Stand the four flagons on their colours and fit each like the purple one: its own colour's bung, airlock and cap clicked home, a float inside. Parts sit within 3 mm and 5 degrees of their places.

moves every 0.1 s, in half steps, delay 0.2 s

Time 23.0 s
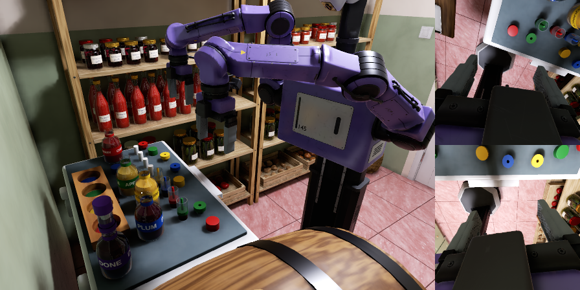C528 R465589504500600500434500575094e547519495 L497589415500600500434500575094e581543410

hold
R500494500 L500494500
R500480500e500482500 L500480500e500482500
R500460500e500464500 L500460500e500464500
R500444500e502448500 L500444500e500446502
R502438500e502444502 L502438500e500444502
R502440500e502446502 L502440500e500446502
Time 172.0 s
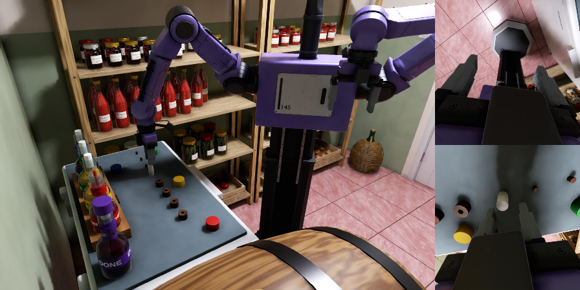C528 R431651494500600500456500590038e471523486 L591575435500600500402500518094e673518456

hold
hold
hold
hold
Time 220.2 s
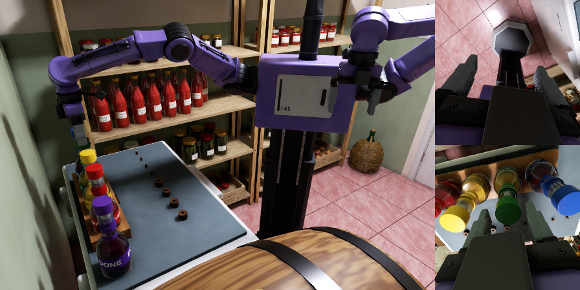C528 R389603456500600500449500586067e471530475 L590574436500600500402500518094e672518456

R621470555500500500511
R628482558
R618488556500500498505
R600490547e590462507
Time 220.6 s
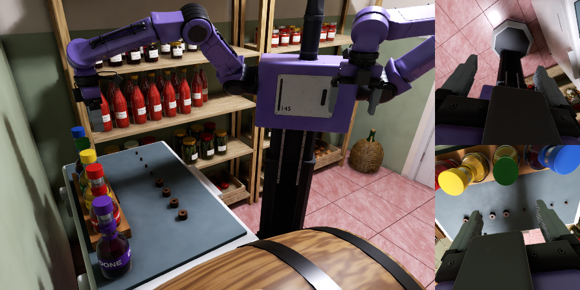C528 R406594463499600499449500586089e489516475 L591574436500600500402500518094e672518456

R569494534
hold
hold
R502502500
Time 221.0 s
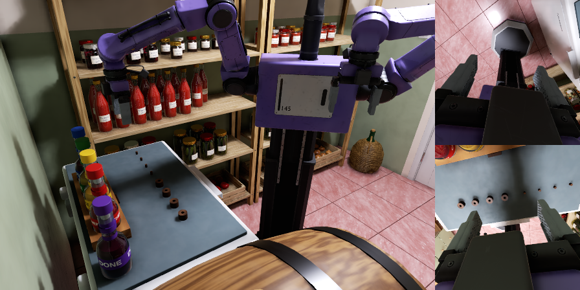C528 R423593471499600499448500586094e502511476 L591574436500600500402500518094e672518456

hold
hold
hold
hold
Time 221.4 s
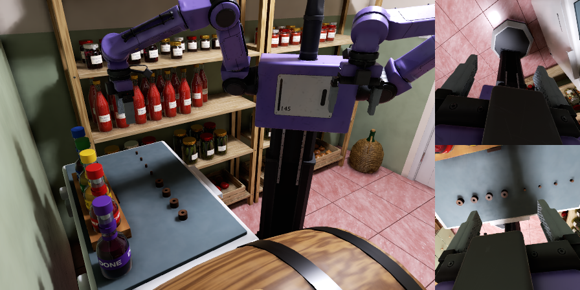C528 R423593471500600500448500586094e502511476 L591574436500600500402500518094e672518456

hold
hold
hold
hold
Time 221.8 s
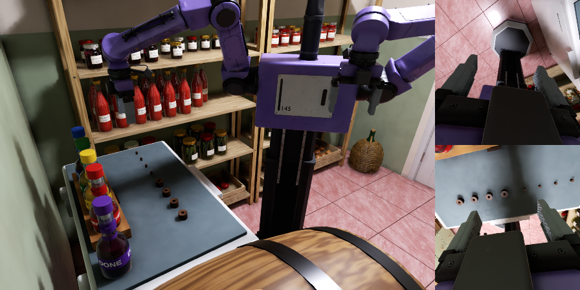C528 R423593471500600500448500586094e502511476 L591574436500600500402500518094e672518456

hold
hold
hold
hold
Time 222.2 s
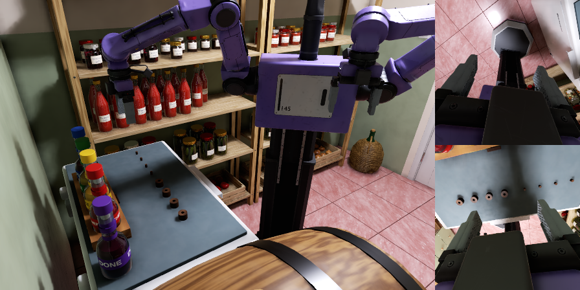C528 R423593471500600500448500586094e502511476 L591574436500600500402500518094e672518456

hold
hold
hold
hold
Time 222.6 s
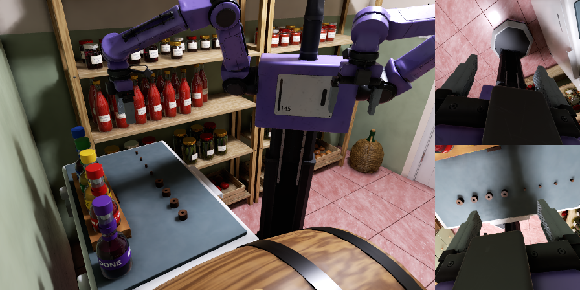C528 R423593471500600500448500586094e502511476 L591574436500600500402500518094e672518456

done
